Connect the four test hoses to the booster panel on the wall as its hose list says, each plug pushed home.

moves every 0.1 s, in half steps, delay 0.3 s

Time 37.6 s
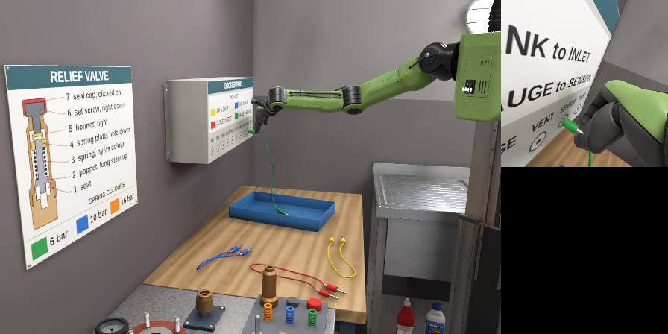C512 R508557709471589534499464593010t515529624i516564625m507544574r490540566e598525669

hold
R500498500
hold
Rt500506500i500495500
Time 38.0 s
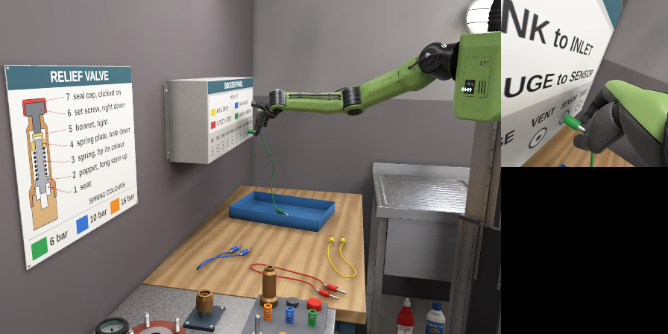C512 R508560710471590533499465594011t515528625i516565626m506544575r490540567e598525669

R501500501
Rt500506500i500494500
R501500501t500505500i500494500
Rt500505500i501494500
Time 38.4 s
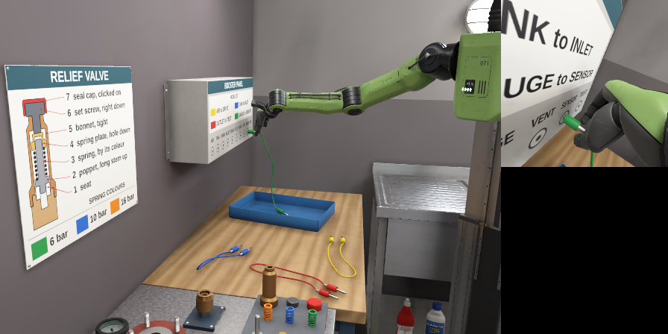C512 R508559710471590533499465594007t515531625i515563626m506544575r490540567e598525669

Rt500502499i500497499
Rt501513496i502486496m500500498r500500498
Rt502524491i504477490m500500497r500500497
Rt503530487i506471486m500500497r500500497
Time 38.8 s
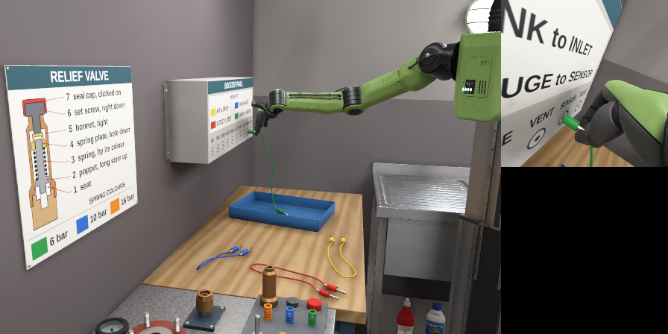C512 R509559710471590533499465594001t515535625i516558626m506544575r490540567e598525669

Rt504532485i506469483m500500497r500500497
R494500500t503532485m500500497r500500497
R492500501497500500500m500500497r500500497
R487502502494500500500i506470484m500500497r500500497
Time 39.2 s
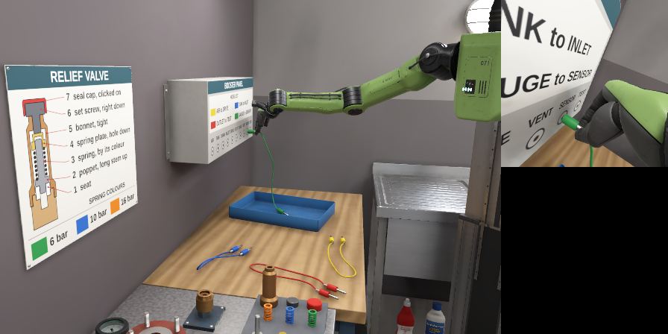C512 R509559710471590533499465594000t516537625i516555626m507544571r490540563e598525669

R483502501494498500500
R480502501493498502500m500500497r500501497
R476504503
R473504503495498503500m500500497r500501498
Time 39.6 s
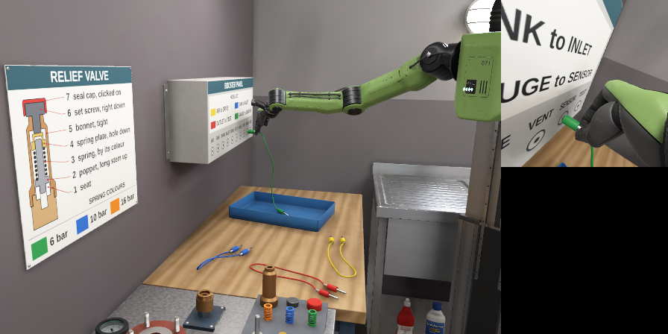C512 R508559710471590531500467594000t515537625i516555626m507544568r490540560e597525668

R473504503495498503500
R473504503495496503500m500501498r500501499
hold
R473506503
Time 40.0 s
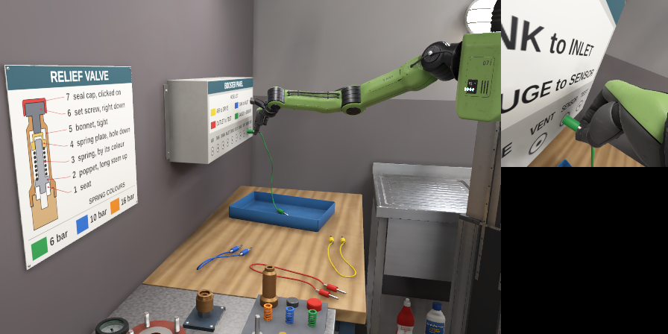C512 R508559710471591528501471596000t515536625i516554625m507544564r490542557e595525666

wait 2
R486502501507496501500t504530487i505474487
R497500500513496498500t502515494i502488494m500499504r500499504
R499500501510496498500t501497499i500506499m500497506r500498508
Rt500490500i499512500m500499505r500499507
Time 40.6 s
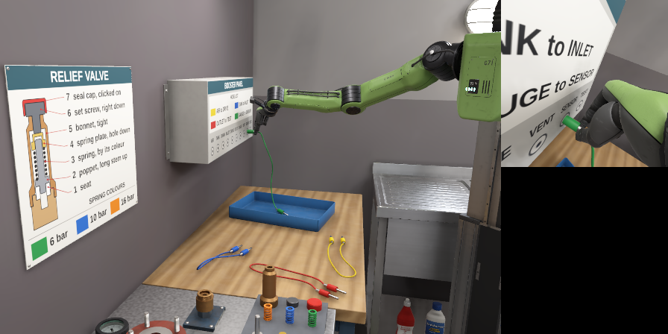C512 R508559710471592527501472596000t515536625i516554625m507545563r490542556e594525665

R499498499501498501500t500489500i499513500m500500503r500499506
R500498500500500500500i499511500m500500502
R493486499497500500500t500498500i500503500m500500502
R486474495496500502500i500499500m500500502
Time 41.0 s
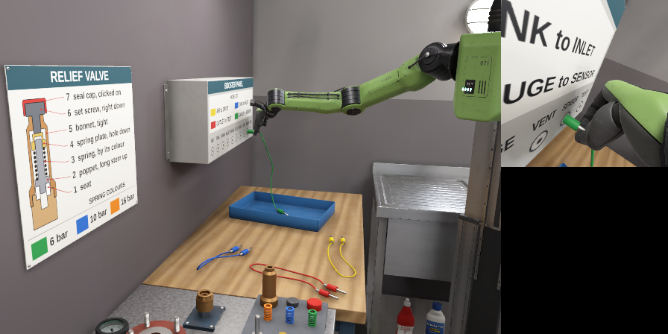C512 R507559710471590532499466594004t515533624i516560625m507543569r490541563e597525668

R490480494496500502500m500500502
R497492495m499500502
Rm499500502
hold
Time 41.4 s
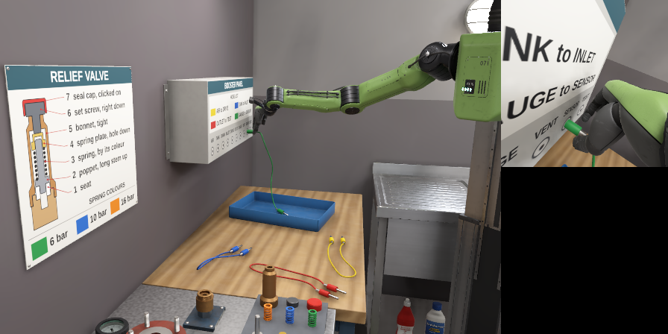C512 R506557710471591531499468595015t515526624i515569625m507543571r490540566e595524667

R500500497
Rm500501501
R504482493504500498500t500499500i500501501
R511452488510500498500
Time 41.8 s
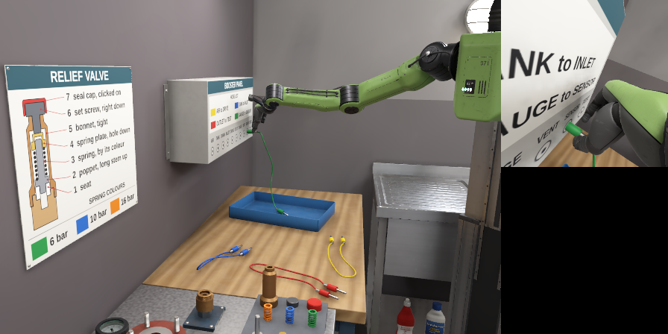C512 R506556710470591530499468595014t515526624i515568625m506543573r490540566e595524667

R524438494520498496500
R535450509528496493500t500499500
R541484529533492489500
R538522547533488487500
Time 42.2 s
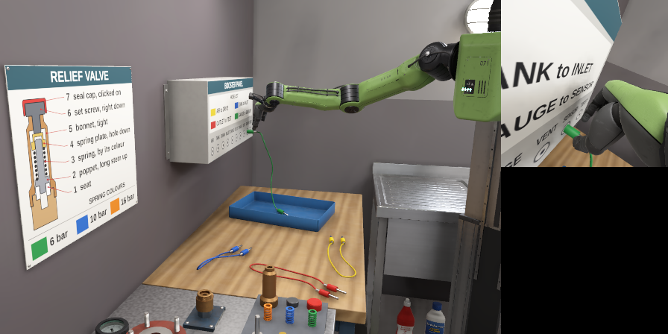C512 R506552708471590533499466594016t515526624i515569626m506544574r490540566e596523669

R532548558529484485500
R518538540516488490500
hold
hold
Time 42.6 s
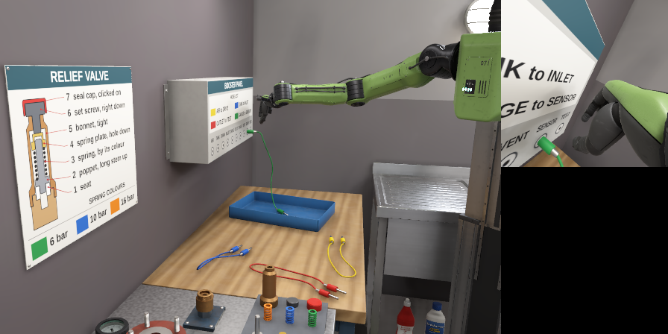C512 R514547714475583550491446584017t515525624i515569626m506544574r490540566e603517677

R500498497
hold
hold
hold
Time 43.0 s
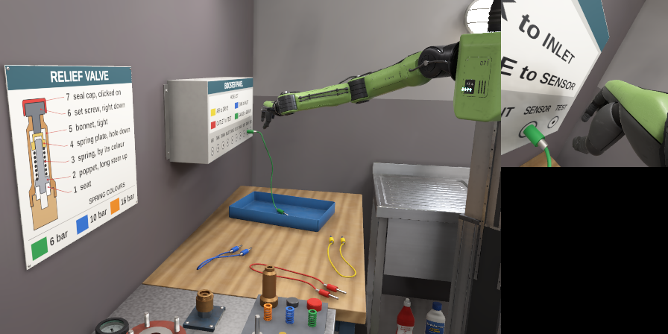C512 R516552719475580555484441579017t515525624i515569626m506544574r490540566e606516680

hold
hold
hold
R506530508504490496500
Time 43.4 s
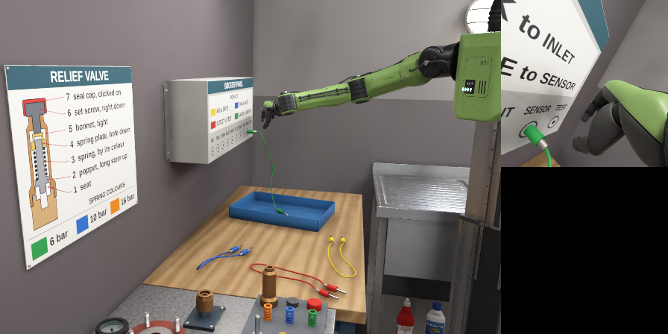C512 R516552720475580555484441579017t515525624i515569626m506544574r490540566e606516680

R512560516505478491500
R516578522506470487500
R516576522502466486500
R514574518500464484500
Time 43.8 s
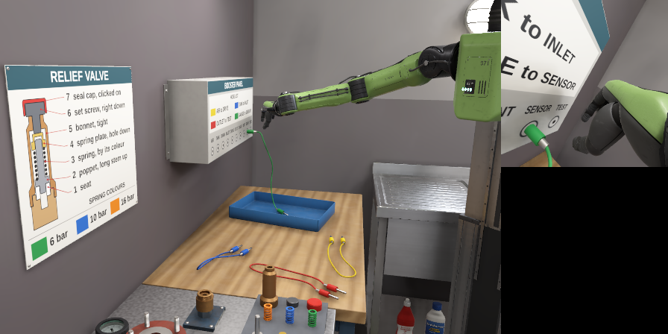C512 R516554720475580555482440578017t515525624i515569626m506544574r490540566e606516680

R512566513496464483500
R509556511493464483500
R509550511492466485500
R508542509490466484500
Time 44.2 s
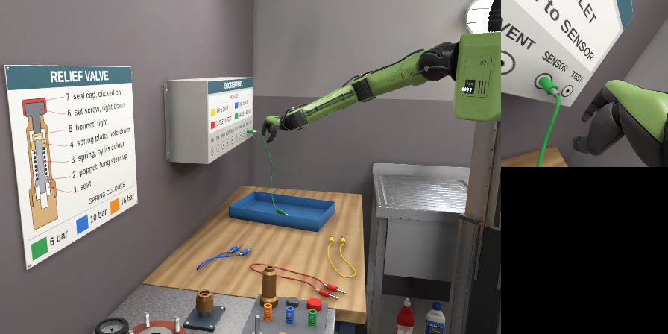C512 R520570724470581551459441570017t515525624i515569626m506544574r490540566e612513684

R506536511490466484500
R505528510489466482500
R505522507489466485500
R503512505489466485500
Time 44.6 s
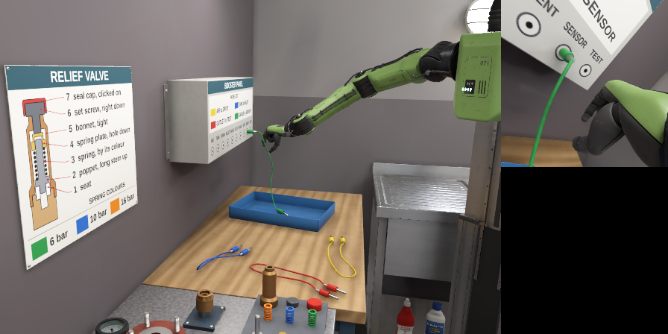C512 R521580726469587539436451559017t515525624i515569626m506544574r490540566e614509686

R504504504488464487500
R504494501489464488500
R506488500491464489500
R507480495490462491500
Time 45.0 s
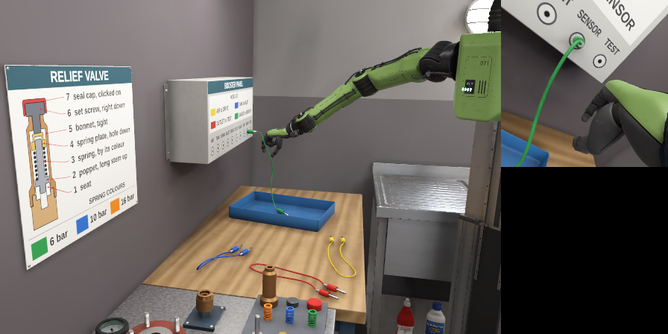C512 R522585727472593525418463544017t515525624i515569626m506544574r490540566e614508687

R508472494491462492500
R511466491490462494500
R512462487491462495500
R514458481491462495500
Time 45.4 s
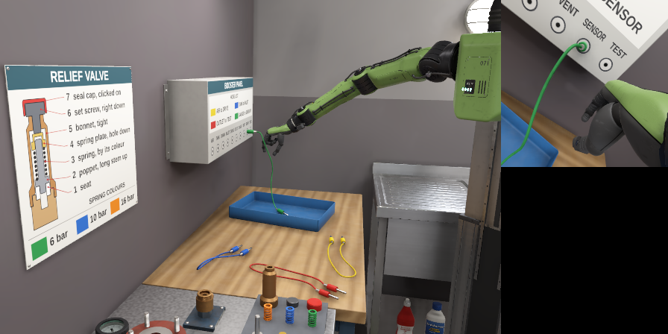C512 R524583727474596511407472524017t515525624i515569626m506544574r490540566e613506687

R517454478493462496500
R517452475493462496500
R517450469491462498500
R516450464493460499500
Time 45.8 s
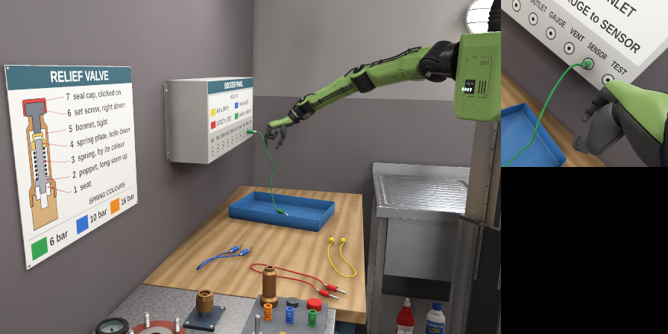C512 R526576724477597498403477499017t515525624i515569626m506544574r490540566e611504686

R514448459493460499500
R514448457494460498500
R514450454494462498500
R512450450494462498500
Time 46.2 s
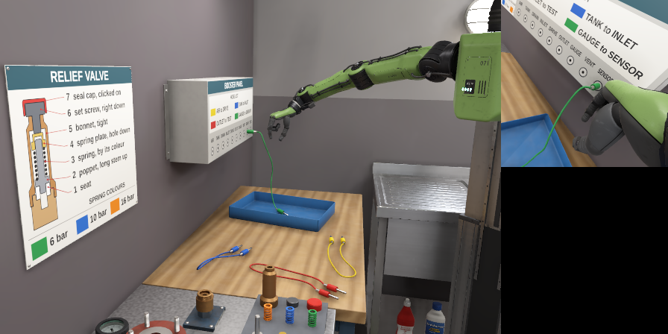C512 R529566718480597488406478474017t515525624i515569626m506544574r490540566e609501685

R514448448494462498500
R512450450494462498500
R511454454494466500500
R510462461496472499500
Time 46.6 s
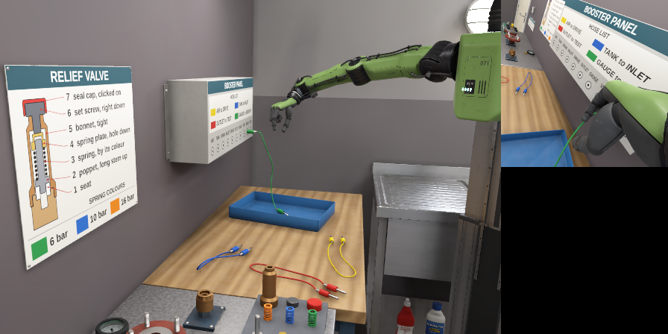C512 R532555709486597479417477450017t515525624i515569626m506544574r490540566e606497684

R508470470496478499500
R506484484499488499500
R502494494
hold
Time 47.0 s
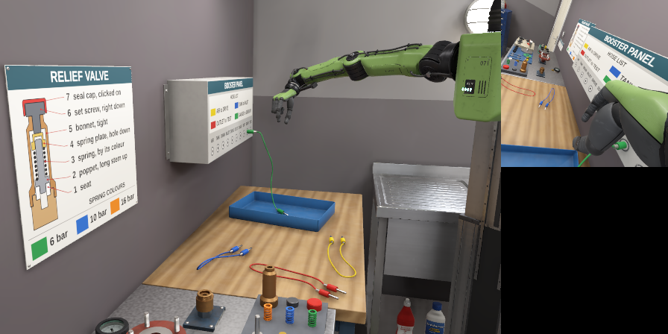C512 R534546699493596474431476432017t515525624i515569626m506544574r490540566e602493682

R501500499
hold
hold
R500500497
hold
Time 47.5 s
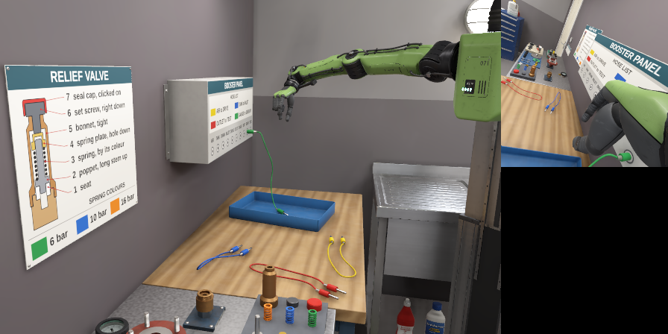C512 R535544697495596472435476428017t515525624i515569626m506544574r490540566e602492682

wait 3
R501506499e500506500
R501514499e500516500
R501522499e500524500
R500528500e500532500
R500534500e500538500
